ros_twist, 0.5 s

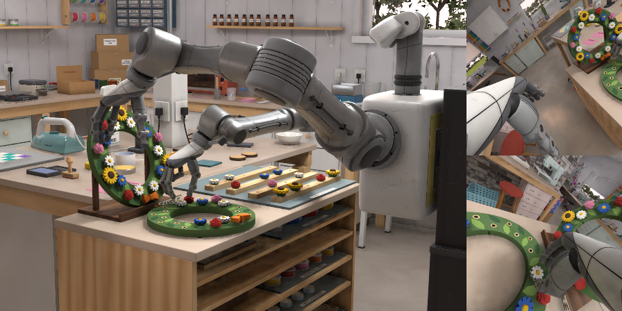R 684 79 923, 1 0 -100, 63 77 0, 33, tips 15 26 133, 26 76 135, 6 75 135, -12 47 60. L 523 498 1152, 0 0 -100, -100 0 0, 104, tips 9 10 133, 25 -112 135, 6 -113 135, -11 -113 131. Base. Camera -546 1704 1421, 53 -82 -19, -84 -54 1

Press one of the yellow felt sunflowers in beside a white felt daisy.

right_twist: {linear: {x: -0.070, y: -0.140, z: 0.054}, angular: {x: 0.00, y: 0.01, z: 0.28}}
right_gripper: {position: 0.055}
right_thumb: {thumb_x: -0.003, thumb_y: -0.020, thumb_z: 0.001}
right_index: {index_x: 0.000, index_y: 0.020, index_z: 0.000}
right_middle: {middle_x: 0.000, middle_y: 0.022, middle_z: 0.002}
right_ring: {ring_x: 0.001, ring_y: -0.006, ring_z: 0.018}
left_twist: {linear: {x: -0.001, y: -0.001, z: 0.001}, angular: {x: 0.00, y: 0.00, z: 0.00}}
left_gripper: {position: 0.104}
left_thumb: {thumb_x: 0.000, thumb_y: 0.000, thumb_z: 0.000}
left_index: {index_x: 0.000, index_y: 0.000, index_z: 0.000}
left_middle: {middle_x: 0.000, middle_y: 0.000, middle_z: 0.000}
left_ring: {ring_x: 0.000, ring_y: 0.000, ring_z: 0.000}
cmd_vel: {linear: {x: 0.000, y: 0.000}, angular: {z: 0.000}}
